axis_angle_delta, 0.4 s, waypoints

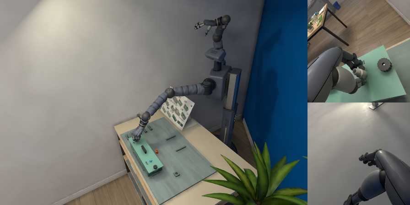R 223 10 826, 68 7 -73, 59 54 60, 96, tips 15 -12 123, 21 106 124, 4 106 125, -13 107 122, -28 104 102. L 451 814 112, -1 3 -100, -34 -94 -2, 11, tips 16 -34 124, 25 -62 125, 6 -59 125, -10 -43 56, -22 -42 51. Base. Camera -393 1673 1219, 50 -68 -53, -84 -54 -10

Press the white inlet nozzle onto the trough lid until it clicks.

right position: -0.1 -0.2 0.0; rotation: 0.95 -0.32 -0.04 0.1; thumb: 0.0 0.0 0.0
left position: 0.0 0.0 0.2; rotation: 0.87 -0.48 0.05 0.2; gripper: 1.7; thumb: 0.0 0.3 0.0; index: 0.0 -0.3 0.0; middle: 0.0 -0.3 0.0; ring: 0.0 0.0 0.0; little: 0.0 0.0 0.0
